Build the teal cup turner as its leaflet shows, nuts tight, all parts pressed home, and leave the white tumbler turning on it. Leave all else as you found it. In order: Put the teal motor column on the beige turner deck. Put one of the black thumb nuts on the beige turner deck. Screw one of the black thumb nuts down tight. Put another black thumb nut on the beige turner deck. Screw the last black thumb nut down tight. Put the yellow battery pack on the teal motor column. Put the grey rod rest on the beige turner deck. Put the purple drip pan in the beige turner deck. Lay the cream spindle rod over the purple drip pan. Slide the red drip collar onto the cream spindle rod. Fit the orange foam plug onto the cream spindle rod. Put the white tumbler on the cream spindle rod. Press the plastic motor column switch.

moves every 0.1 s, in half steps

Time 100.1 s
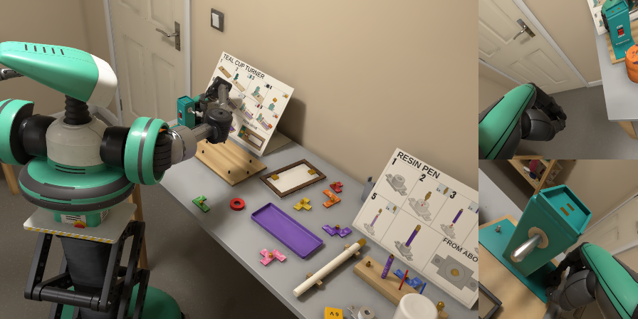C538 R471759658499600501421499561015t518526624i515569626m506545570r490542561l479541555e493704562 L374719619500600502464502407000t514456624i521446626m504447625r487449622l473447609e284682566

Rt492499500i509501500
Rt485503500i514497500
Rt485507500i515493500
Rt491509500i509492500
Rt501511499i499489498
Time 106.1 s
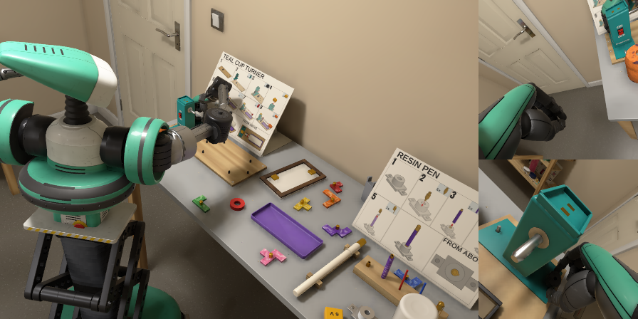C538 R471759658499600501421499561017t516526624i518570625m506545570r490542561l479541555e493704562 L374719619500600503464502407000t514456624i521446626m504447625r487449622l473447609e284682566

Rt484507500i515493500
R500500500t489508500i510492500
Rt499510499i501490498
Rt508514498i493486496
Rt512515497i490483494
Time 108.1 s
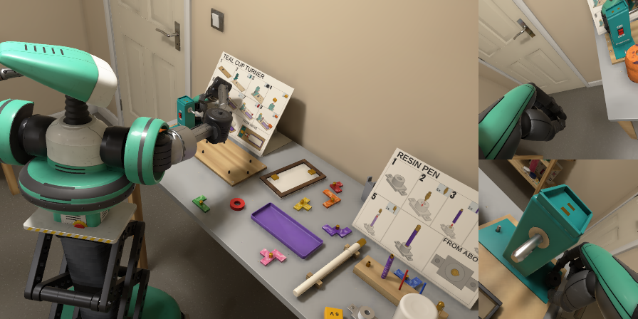C538 R471759658499600501421499561016t510526625i523569626m506545570r490542561l479541555e492704562 L374719619500600502464502407000t514456624i521446626m504447625r487449622l473447609e284682566

Rt486507500i513493500
Rt495509500i505491499
Rt505513499i496487497
Rt512516497i491483495
Rt513510498i491486495
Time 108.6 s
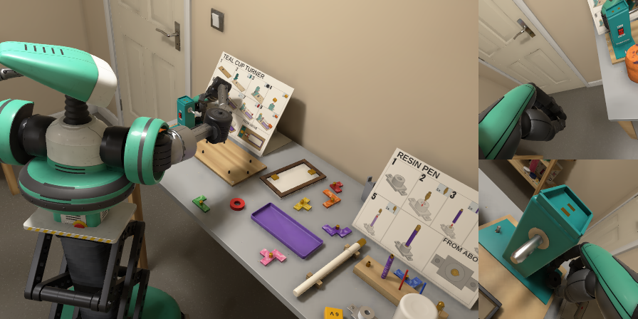C538 R471759658499600501421499561001t504537624i531561626m506545570r490542561l479541555e492704562 L374719619500600502464502407000t514456624i521446626m504447625r487449622l473447609e284682566

Rt513509498
Rt513509498i492486495
Rt513511496i493485494
Ri492485494
Rt512514495
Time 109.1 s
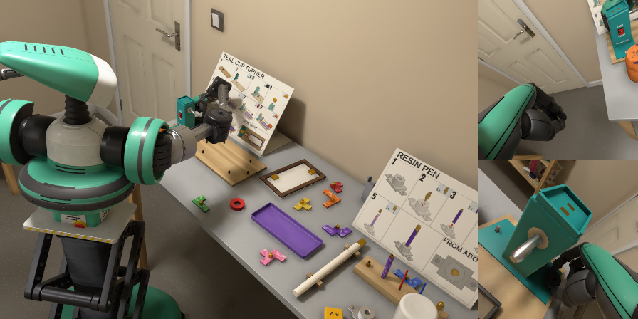C538 R471759658499600501421499561008t509532625i524564626m506545570r490542561l479541555e492704562 L374719619500600502464502407000t514456624i521446626m504447625r487449622l473447609e284682566

Rt512515494i493483493
Rt512517494
Ri496482494
Rt505499500i496499500
Rt504497500i497502500
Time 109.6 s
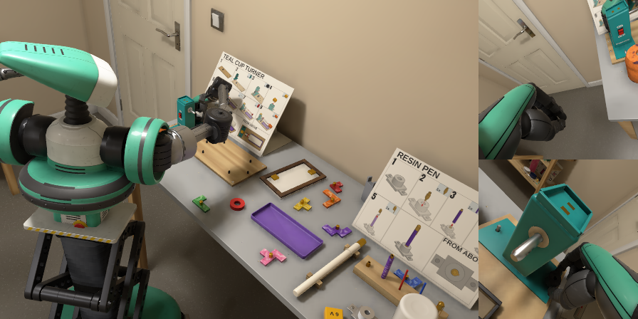C538 R471759658499600501420499561011t514530624i516566626m506545570r490542561l479541555e492704562 L374719619500600502464502407000t514456624i521446626m504447625r487449622l473447609e284682567

Rt504495500i499504500
Rt500497499i502503499
Rt492499499i508501499
R500500500t486503500i514496500
Rt485507500i515493500
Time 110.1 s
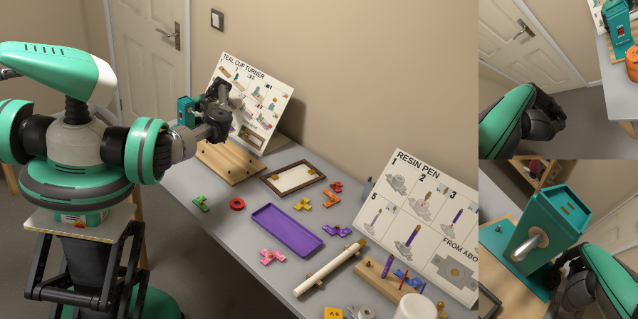C538 R471759658499600501421499561014t507527624i527568626m506545570r490542561l479541555e492704562 L374719619500600502464502407000t514456624i521446626m504447625r487449622l473447609e284682566

Rt491509500i509492500
Rt501511499i500489498
Rt509514498i492485496
Rt512515497i490483494
Rt513509499i492486495
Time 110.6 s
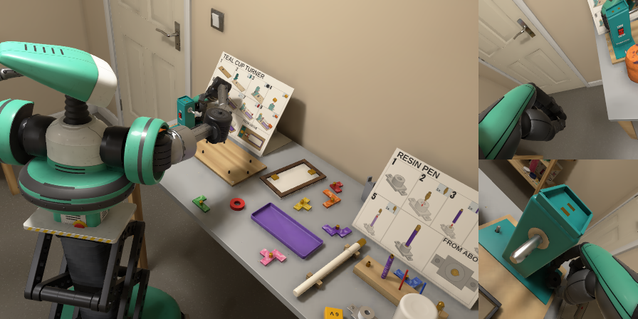C538 R471759658499600501421499561001t503537624i530561625m506545570r490542561l479541555e492704562 L374719619500600502464502407000t514456624i521446626m504447625r487449622l473447609e284682566

Ri493486495
Rt513509498i492486495
Rt514510496i492486494
Rt514511496i492485494
Rt513513495i493484494
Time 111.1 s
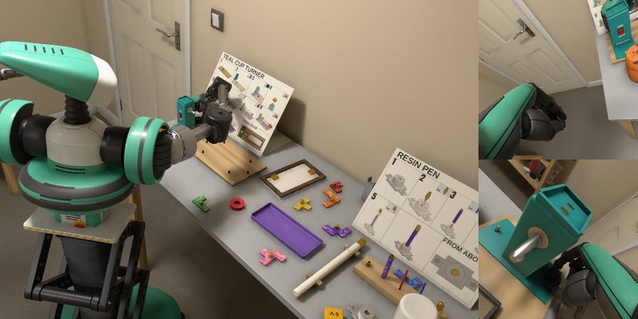C538 R471759658499600501420499561007t509533624i523564626m506545570r490542561l479541555e492704563 L374719619500600502464502407000t514456624i521446626m504447625r487449622l473447609e284682566

Rt513514495i494483494
Ri496483494
Rt512516494
Rt507497500i497502499
Rt507494500i498505499
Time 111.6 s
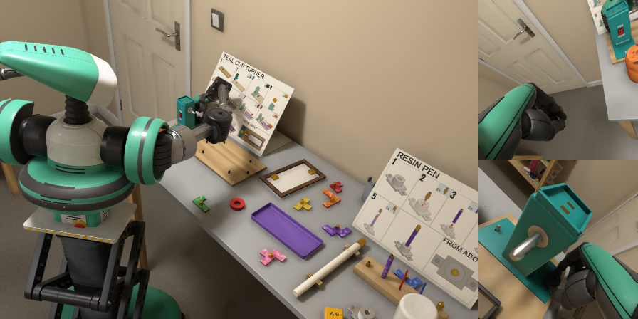C538 R471759658499600501420499561011t513530624i516566625m506545570r490542561l479541555e492704563 L374719619500600502464502407000t514456624i521446626m504447625r487449622l473447609e284682566

Rt505494501i499504500
Rt497497500i505502500
Rt488501500i512498500
Rt484506500i515494500
Rt488508500i512492500
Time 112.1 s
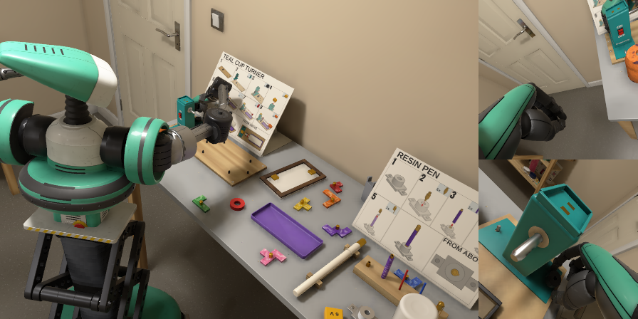C538 R471759658499600501421499561012t503529625i530566625m506545570r490542561l479541555e492704562 L374719619500600502464502407000t514456624i521446626m504447625r487449622l473447609e284682566

Rt497510499i503490499
Rt507513498i495487497
Rt512515498i491483495
Rt513509499i492486495
Ri492486495
Rt513509498i492486495
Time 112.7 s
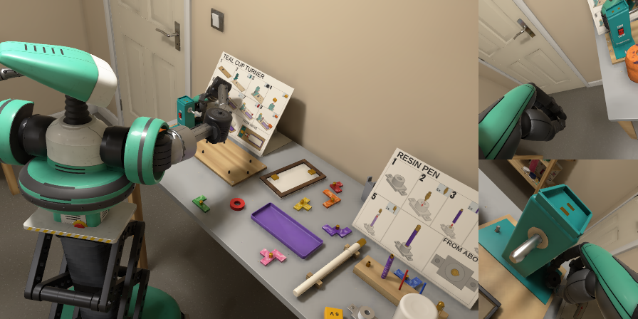C538 R471759658499600501421499561001t505537624i530562626m506545570r490542561l479541555e492704563 L374719619500600502464502407000t514456624i521446626m504447625r487449622l473447609e284682566

Rt513509497i491486494
Rt514510496
Rt515511496i492485494
R502500498500502500500t516512496i494484494
Rt516513495i494484494
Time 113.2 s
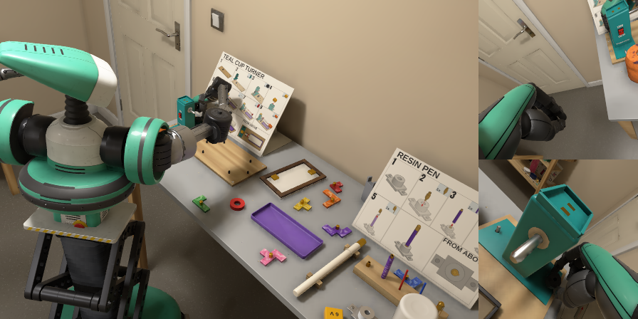C538 R471759658499600501420499560005t506534623i522564626m506545570r490542561l479541555e492704563 L374719619500600502464502407000t514456624i521446626m504447625r487449622l473447609e284682566

R504498498
Rt512512496i498485495
Rt509503499i500493498
Rt508493501i499503500
Rt509491501i499506500
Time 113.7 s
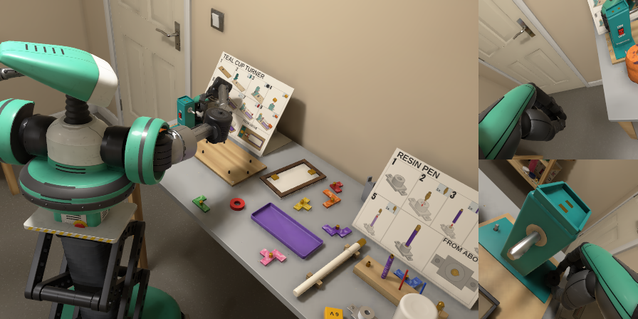C538 R472760659499600501421498561007t510533623i516565625m506545570r490542561l479541555e492704563 L374719620500600502464502407000t514456624i521446626m504447625r487449622l473447609e284682567

Rt507492501
Ri500503500
Rt499498500i501501500
hold
Ri499500500m500500501
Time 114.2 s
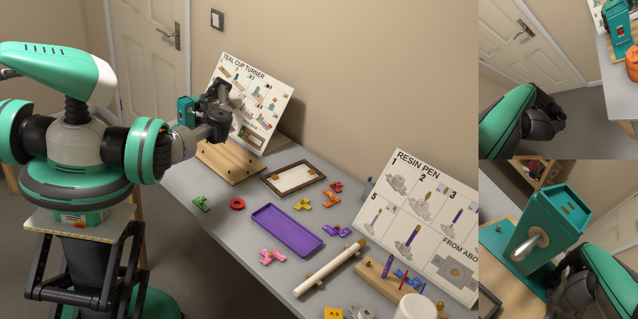C538 R471759658499600501421499561018t517525624i516570625m506545570r490542561l479541555e493704562 L374719619500600502464502407000t514456624i521446626m504447625r487449622l473447609e284682566

Rt498500500i499499500m500499504r500498503l500499502
Rl500498503
Rm500499503r500499504l500499504 Lt502492497i500506497m500502499
Rt500503500i500496500 Lt504475488i499515493m500507496
Ri500496500 Lt507462476i498523488m500511494
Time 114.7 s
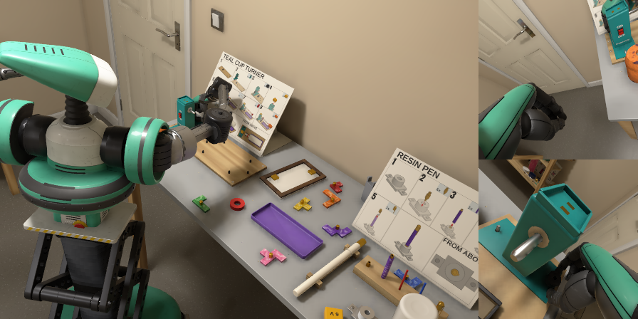C538 R471759658499600501421499561015t515526624i515568625m506543574r490541566l478539560e493704562 L374719619500600502464502407000t514452622i521447625m504448624r487449622l473447609e284682566

Ri500496500 Lt507461474i498524487m501512494
Rt500503501i499500500
Ri500501500
Rt499503500 Lt505472481i498520490m499509495
Rt500506498i501492498 Lt503479486i499516493m498507496
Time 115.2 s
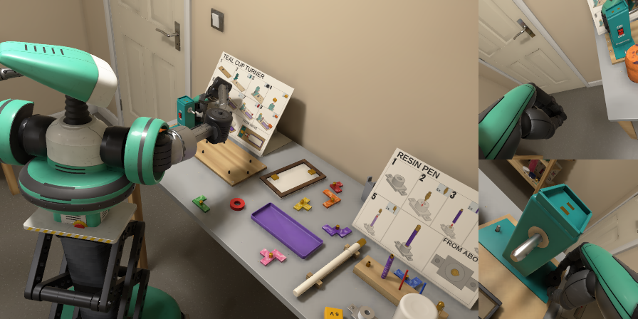C538 R471759658499600501421499561012t515529625i515568625m506543574r490541566l478539560e493704562 L374719619500600502464502407000t514448621i521446625m504448625r487449622l473447609e284682566

Rt501521493i503477493m500500498r500500498l501500498 Lt502487491i500511496m498504498
Rt502523492i504475492m500500497r500500497 Lt501497497i498505499m500502500
Rt502520493i504479493m500500497l501500497 Lt499514506i498492503m500497502
Rt503521492i504478492m500500497r500500497 Lt499516507i499493502m500496502
Rt503526490i504474490m500500497r500500497l501500498 Lt499515507
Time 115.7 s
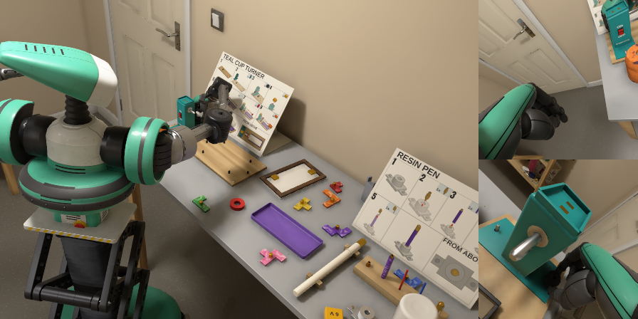C538 R472759658499600501421499561008t515531624i516565625m507543570r490541562l479540557e492704562 L374719619500600502464502407000t514441616i522451624m503450624r487449622l473447609e284682566

Rt504530487i505470486m500500497r500500497l500500498 Lt499515507i501495501
Rt504534484i505466483m500500497r500500497l500500498 Lt498515507
Rt505539480i506460478m500500497l500500498 Li502494502
R498498498500510500500t506541477i509459476m500500497r500501497l500501498 Lm500497502
R498498498500520500500m500500497l500501498 Lt497516506
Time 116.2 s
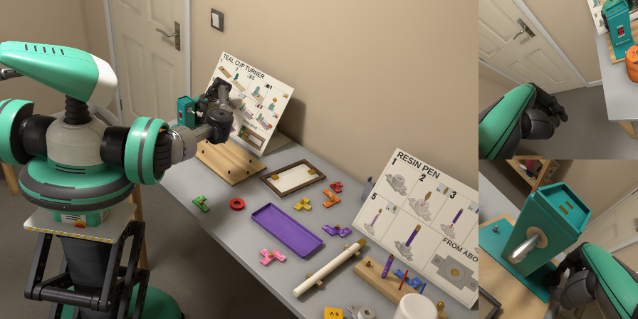C538 R472759658499600501424499565007t514532623i515564625m507543565r490541558l479540553e493704562 L374719619500600502464502407000t514442616i523450624m503450625r487449622l473447609e284682567

R498498498500526500500m500501498l500501498 Li502495502
R498498498500528500500t508540478r499501498 Lt497515505
R498498498500530500500 Lt496515505
R498498500500530500500 Li502495502
R500498500500528500500
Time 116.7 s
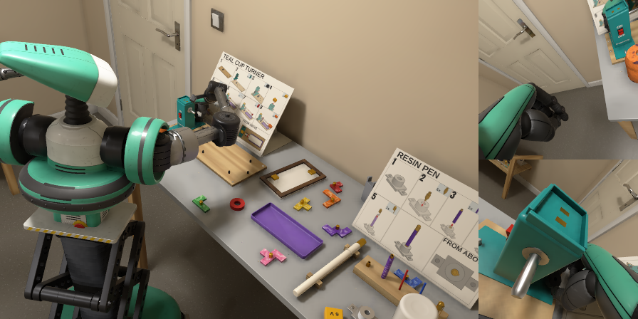C538 R471760658500600501442499582006t509533623i516563625m507544563r490542556l478541551e499703557 L374719619500600502464502407000t515444616i525448625m504451624r487449622l473447609e284682566

R500498500500528500500t513540478i508460477m500501499r500501500l500501499
R500498500500530500500 Li501497502
R500498500500530500500t516540477e511482491 Lt495512504
R500498500500530500500
R490498497500526502500t514537479i508461477 Li498502499
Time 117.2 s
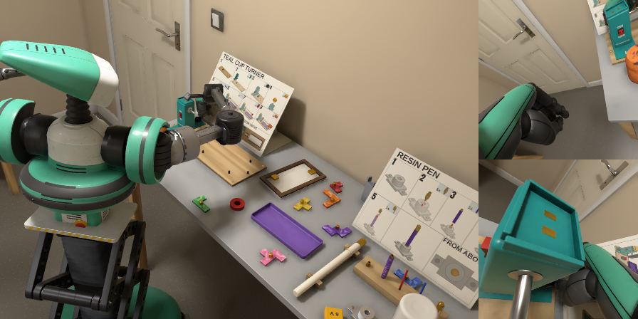C538 R473760660500600502466498594000t512552615i517555622m507545562r490543556l478542551e502700555 L375719620500600502464502407000t513453620i526444627m503448626r487449622l473447609e284682567

R483496489498516500500t508521488i507466479 Li498502499
Lt498497499i498505498m500501499
Rt504484509i498509503m500498509r500498507l501498507 Lt501479490i497513494m501506496
Rt504488508m499498512r500497510l501497509 Lt504466479i497520489m501511494
R498498496500500500500t505490508 Lt503472483i497514492m501511494
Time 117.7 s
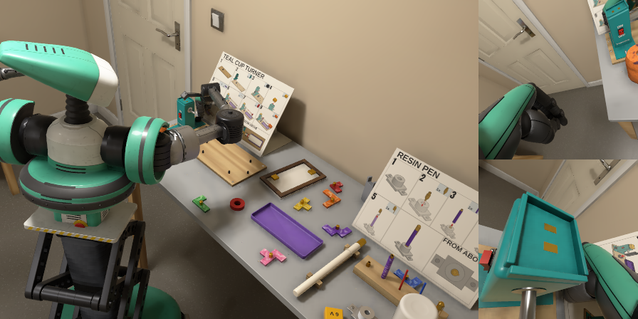C538 R473759659500600502471498596000t508552619i515563625m506543571r490540564l479539558e503699554 L374719620500600502464502407000t509447617i519457621m501443627r487449622l473447609e284682566

R502500496t506492505i500497499r500500504 Lt502483490i500505498m502511495
Rt508508497i504477492m500501500r500501499l500500499 Lt503493496i504499501m503510495
Rt509524485i507463481m500500497r500500497l501500497 Lt502501500i504496502m503508496
Rt511531478i509460475r500500497 Lt499510504i501491504m502506498
Rm500500497r500500497l501501497 Lt499511504i501491504
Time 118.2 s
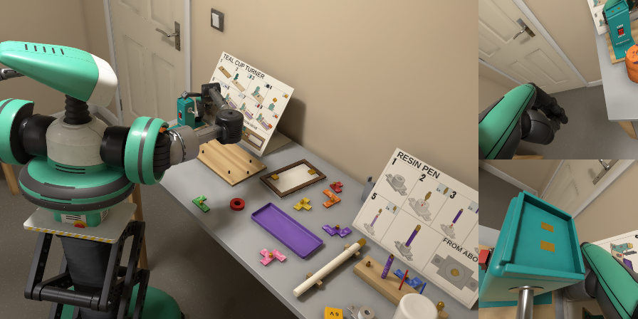C538 R473759659500600502472498596000t510554619i517556624m506544571r490540563l479539557e502699554 L374719619500600502464502407000t510450618i523452624m503444627r487449622l473447609e284682566

Rt511528480m500500497r500500497 Lt499508503
Rt511526480i508465477l500500498 Li500498500
R500498498500500500500t511526480m500500497r500500497l500500498 Li499500500
Rt510525480i509466478l500500498
R498498496i509468478m500500497r500501497l500501498 Lt499502501
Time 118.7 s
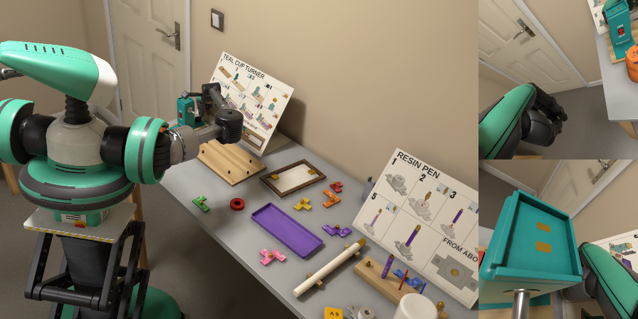C538 R474759660500600503472497596000t508556616i517550622m506546569r490540559l479540553e502699555 L374719620500600502464502407000t510455620i522448625m504446627r487449622l473447609e284682566

Rt510522482i509473481m500500497l500501498
Rt510521483i509474483m500500497 Li499501499
Rt509520483r500501499l500501499
Rt509518485i509476485m501499499
Rt506505494i504486493m501499500r500500501l500500501 Lt499501501
Rt503479504i503510505m500497504r500499504l500499503
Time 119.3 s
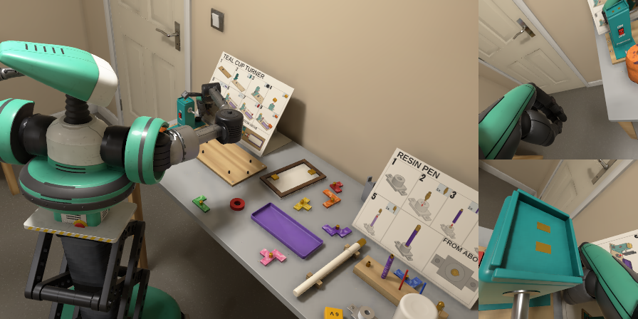C538 R474759660500600503472497596000t508556614i517549621m506548566r490541557l478541552e502699555 L374719620500600502464502407000t510455620i521449625m504446627r487449622l473447609e284682566

Rt502464506i502525508m500496507r500499508l501498507 Lt499508502i500501501m500503499
Rt502466506i502528507l500499504 Lt499507502
Rt502478503i500519502m500499504 Lm500503499
Rt503492502i499504499r500500502l500500502 Lt499503501
Rt503499502i499500499 Lt501501501
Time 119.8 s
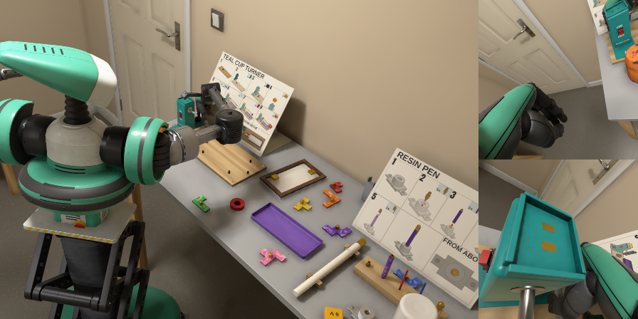C538 R473758659500600502472498596026t512518621i518574629m506544574r490540565l478539558e502699554 L374719619500600502464502407000t509462623i521450626m503449626r487449622l473447609e284682566

Rt502501502i498501499 Lt502500501
Ri498503498 Lt503498501
Rt501501501
Rt501501501i499501498 Lt502497500
Rt501501501i499499498 Lt502497500
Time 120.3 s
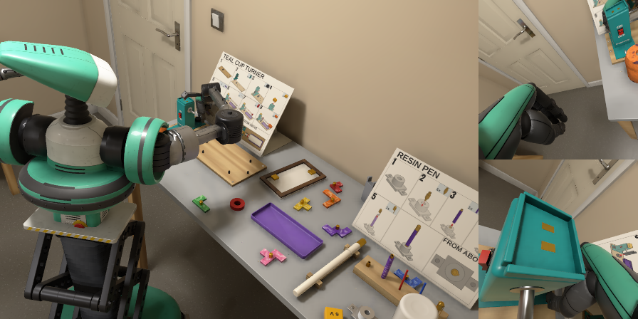C538 R473758659500600502472498596024t514520623i516574627m506544574r490540566l478539559e502699554 L374719619500600502464502407000t512461624i521450626m503449626r487449622l473447609e284682566

Lt504483493i499510496m501505497
R498500498500498500500t501501501 Lt506468483i498519491m501510495
R492502495498486500500t501501501 Lt506466480i498520490m501511494
R489506491498476500500 Lt505477488i498514493m501508496
R491504493500466500500 Lt504487493i500509496m502505497
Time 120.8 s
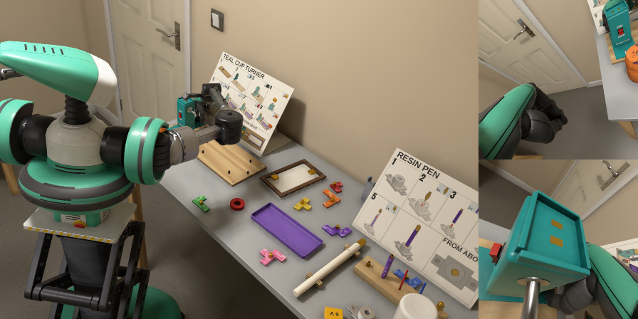C538 R471759658500600501461499592022t515521624i515573626m506544574r490540566l478539559e502700555 L374719619500600502464502407000t512453621i522454624m503449625r487449622l473447609e284682566

R496502496500460500500 Lt503496498i500503499m502503499
R500500500500456500500 Lt501505501i500497501m500501500
R500500500500454500500 Lt501505501i499497501
R500500500500456500500 Lt501503501
R500500500500460500500
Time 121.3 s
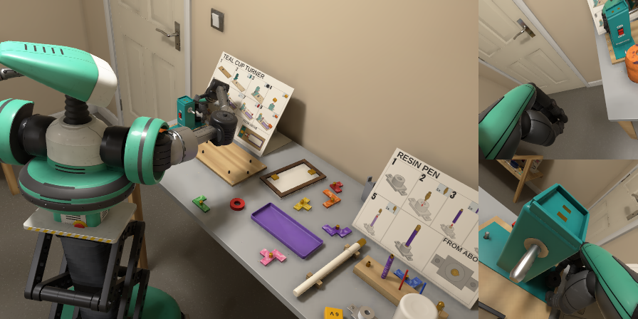C538 R471759658499600501429499570022t515521625i515573626m506544574r490540566l478539559e497704559 L374719619500600503464502407000t512457622i522451625m503449626r487449622l473447609e284682566

R500500500500470500500
R500500500500480500500 Lm501501499
R500500500500490500500
R500500500500496500500t499500500
hold
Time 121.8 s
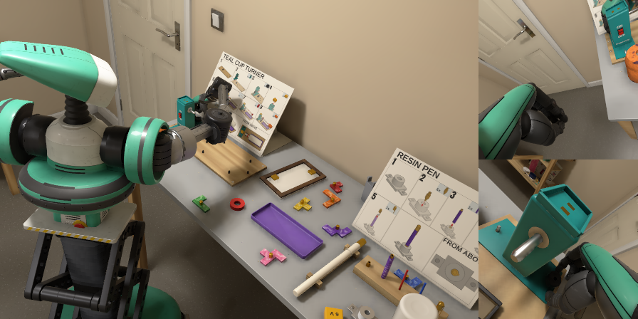C538 R471759658499600501421499561022t515521624i515573626m506544574r490540566l478539559e492704562 L374719619500600502464502407000t512458622i522451625m504449625r487449622l473447609e284682566

hold
Rt500503500i500495500
Rt500505500i500493500
Rt500505500i500493500 Li500501500
Rt500505500i500493500
Rt500505500i500498499 Lm500502499
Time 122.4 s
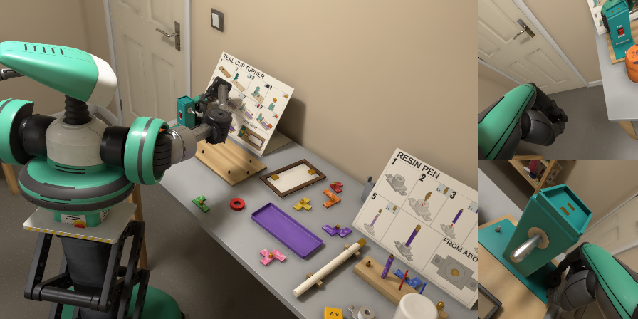C538 R471759658499600501421499561013t515527625i515566626m506544574r490540566l478539559e492704562 L374719619500600502464502407000t513458622i522451625m504449625r487449622l473447609e284682566

Rt500505500
Rt500501500i500495499 Lt501500500
Rt501519494i503476493m500500498r500500499l501500499
Rt504534485i507461482m500500497r500500497l501500497
Rt506543477i510454473m500500497
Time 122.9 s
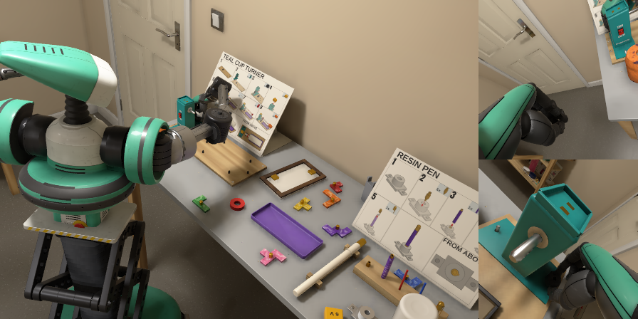C538 R471759658499600501421499561009t515530624i515563626m506544573r490540565l479539558e492704563 L374719619500600502464502407000t513458622i522451625m504450625r487449622l473447609e284682566

Ri510456473m500500497r500500497
Rt506542477i510455472m500500497r500500497l500500498
Rm500500497l500500498 Lt501499500
Rm500500497r500500497l500501498 Li499501499
hold
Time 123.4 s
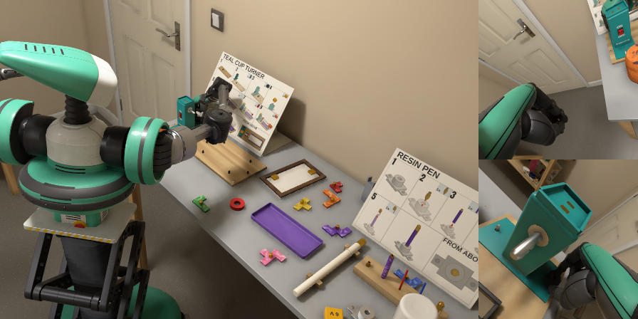C538 R472759658499600501421499561007t515532624i515564626m506544568r491540560l479540554e492705562 L374719619500600502464502407000t513458622i522451625m504450625r487449622l473447609e284682566

R498498498500502500500m500500497r500501497l500501498
R498498498500512500500 Li500501500
R496498498500522500500t506540478m500500497l500501498
R498498498500528500500i510453472m500500497r499501498e528490480
R498498500500528500500
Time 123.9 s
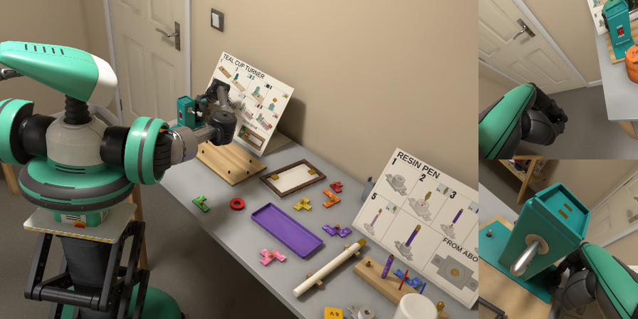C538 R472759658499600502429498571007t512533623i515564626m507544564r490541557l478541552e496704559 L374719619500600502464502407000t513458622i522450625m504450625r487449622l473447609e284682566

R498498500500528500500t508536481i509456475m500501499r499501499l500501499
R498498500500530500500t510538480i509455474r500502499
R500498500498530500500t511540478i509454472
R500498500498528500500t513540478
R500498500500528498500t514540478
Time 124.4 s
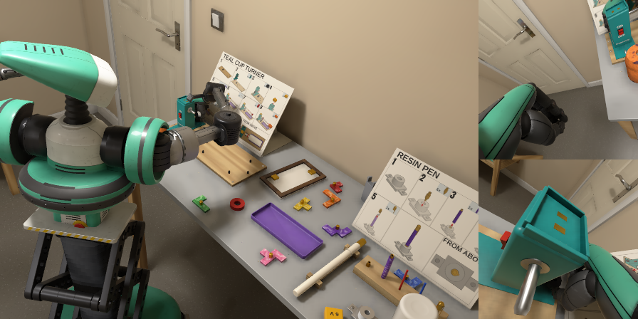C538 R471760658499600501451499587007t508533623i517563625m507545563r490543556l478542551e501702556 L374719619500600502464502407000t513458622i522450625m504450625r487449622l473447609e284682566

R500498500500530498500 Li499502499
R502498500500530500500
R502498500500526500500t517540478i508456474
R488498497500514500500t511535480i509458474
Rt508520488i508463476
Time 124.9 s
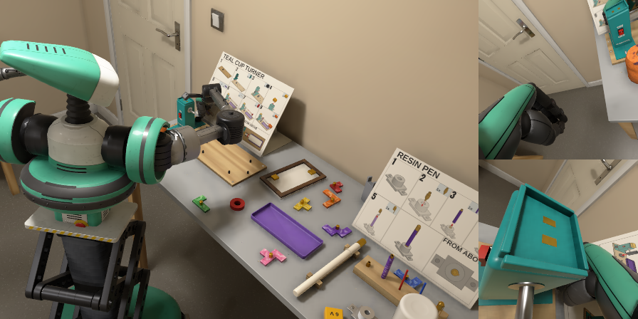C538 R473760660500600502470498595000t511551616i517554623m507545563r490543556l478542551e503700554 L375719620500600502464502407000t513458622i521450625m504450625r487449622l473447609e284682567

R485498489498500500500
Rt509520488
Ri509461475
R487498491i508462476
R494498496500498500500t507507497i505475487m500500502r500499502l500499501
R500498498500500500500t505484506i500501499m500499507r500499504l501498505 Li500501500
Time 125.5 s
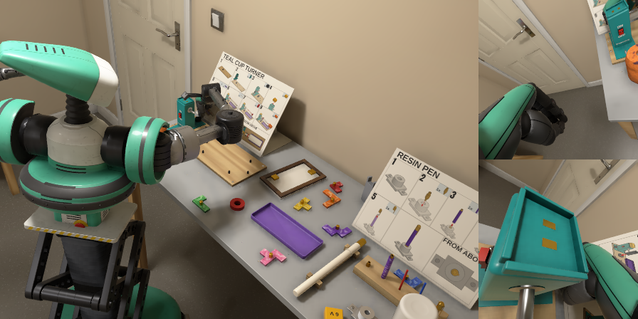C538 R473759660501600502471498596000t510551617i517553624m507545563r490543556l478542551e502700555 L374719620500600502464502407000t513458622i521450625m504450625r487449622l473447609e284682566

R500492498t504470507i498519501r500498509l501496506
R498484496t504471507i498521502r500499505l501498507
R498480498t504477504m500500502
R500482500500498500500m500500502r500500502
R498490500500492500500t501497500m500500504l500500501
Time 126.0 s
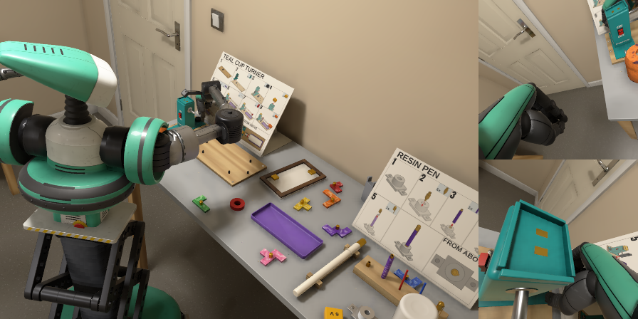C538 R473756659500600502471498596024t515520625i515574626m507544570r490541563l479539559e502699555 L374719619500600503464502407000t513458622i521450626m504450625r487449622l473447609e284682566

R496496498500484500500 Li500502499
R496500496500474500500t500501500r500499501e496500506
R494498496498468500500r500499501
R494498496498464500500
R492500495498462500500
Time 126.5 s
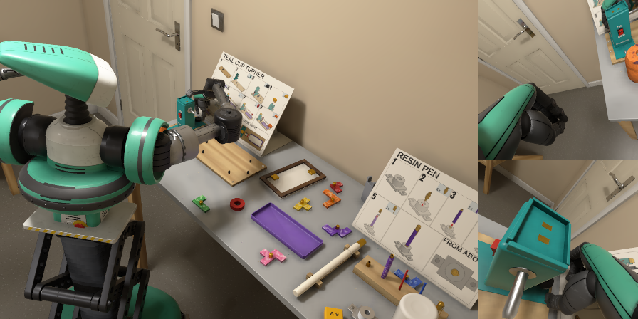C538 R472755659500600501450499587026t515519625i515575626m507544574r490540566l479539559e501700556 L374719619500600503464502407000t513458622i522450625m504450625r487449622l473447609e284682566

R492502495500462500500
R494500496500464500500
R494500496498466500500
R494500496498470500500
R494500498498476500500
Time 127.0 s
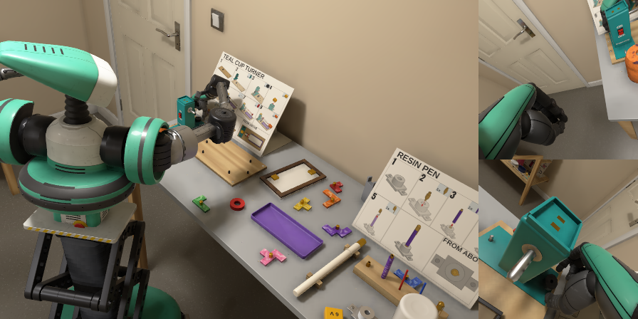C538 R471756658500600500426500567026t515519625i515575626m507544574r490540566l479539559e495702560 L374719619500600502464502407000t513458622i522450625m504450625r487449622l473447609e284682566

R498500498500484500500
R498498500500492500500
hold
hold
R502500498t500502500i500498500
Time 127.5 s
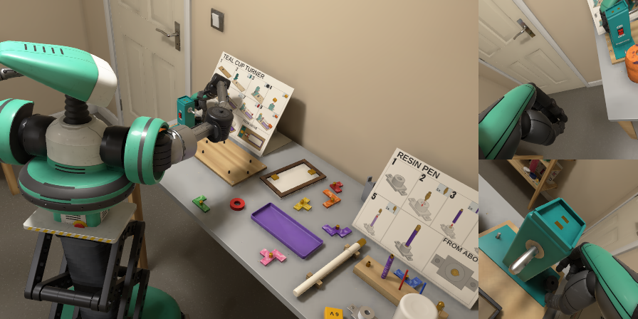C538 R470756657500600500421500561026t515519625i515575626m507544574r490540566l479539559e493702562 L374719619500600502464502407000t513458622i522450625m504450625r487449622l473447609e284682566

R502508498t500504499i500496499
R502514500t500509498i501491498m500500499r500500499l500500499
R500518500t500501500i500499500m500500501r500500501l501500500
R498514500r500500501
R498510500l500500501 Lt501499500
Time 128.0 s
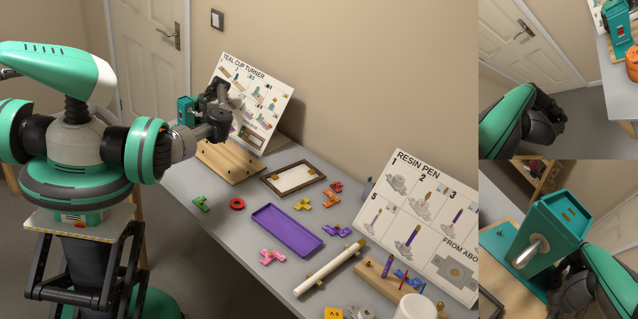C538 R470759657500600500421500561020t515523624i515571625m507544574r490540566l479539559e493704562 L374719619500600502464502407000t513458622i522450625m504450625r487449622l473447609e284682566

hold
hold
hold
Rt500506500i500495500
hold
Rt500506500i500494500
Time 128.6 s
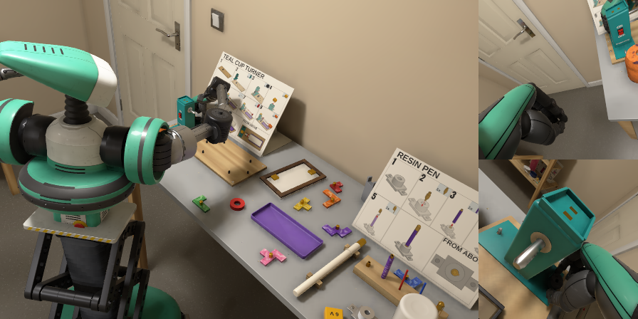C538 R470759657500600500421500561015t515526625i515568626m507544575r490540566l478539560e492704562 L374719619500600502464502407000t513458622i522450625m504450625r487449622l473447609e284682566

Rt500501500i500494500
Ri500497500
Rt501518495i502483495m500500498r500500498l500500498
Rt504535486i506469486m500500497r500500497l501500497
Rt506546476i509459476m500500497
Rm500500497r500500497l501501497
